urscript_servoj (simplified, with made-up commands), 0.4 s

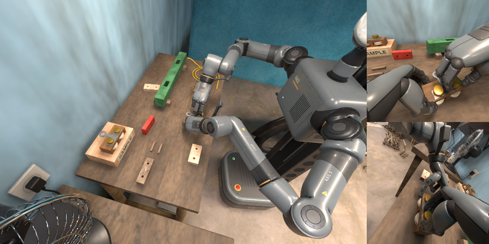R joints 56 58 -50 122 79 -64 4, 515 -31 55, -1 -1 -100, 40 92 -1, 24, tips 16 27 124, 25 67 125, 6 68 125, -13 41 65. L joints 45 64 -51 125 62 -52 74, 535 41 29, -20 -54 -82, -98 16 14, 43, tips 17 -17 124, 26 -77 125, 6 -77 125, -14 -43 56. Torso joints 551. Base. Camera 608 555 674, -1 -62 -78, -100 -6 6
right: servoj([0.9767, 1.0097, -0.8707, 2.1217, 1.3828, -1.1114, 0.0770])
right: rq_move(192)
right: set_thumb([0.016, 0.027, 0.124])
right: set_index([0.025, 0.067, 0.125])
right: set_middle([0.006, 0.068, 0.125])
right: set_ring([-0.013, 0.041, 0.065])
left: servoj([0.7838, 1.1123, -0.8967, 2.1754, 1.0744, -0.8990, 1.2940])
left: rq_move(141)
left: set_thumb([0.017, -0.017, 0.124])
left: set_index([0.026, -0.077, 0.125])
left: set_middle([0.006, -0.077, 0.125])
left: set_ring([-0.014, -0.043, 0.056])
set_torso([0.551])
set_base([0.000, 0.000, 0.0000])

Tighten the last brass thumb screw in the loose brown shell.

right: servoj([0.9858, 1.0255, -0.8903, 2.1412, 1.3473, -1.0966, 0.1593])
right: rq_move(247)
right: set_thumb([0.017, 0.033, 0.123])
right: set_index([0.025, 0.062, 0.125])
right: set_middle([0.006, 0.061, 0.124])
right: set_ring([-0.013, 0.041, 0.066])
left: servoj([0.7858, 1.1114, -0.8972, 2.1740, 1.0778, -0.9015, 1.2931])
left: rq_move(179)
left: set_thumb([0.020, -0.043, 0.117])
left: set_index([0.025, -0.062, 0.122])
left: set_middle([0.006, -0.063, 0.122])
left: set_ring([-0.013, -0.043, 0.056])
set_base([0.000, 0.000, 0.0006])
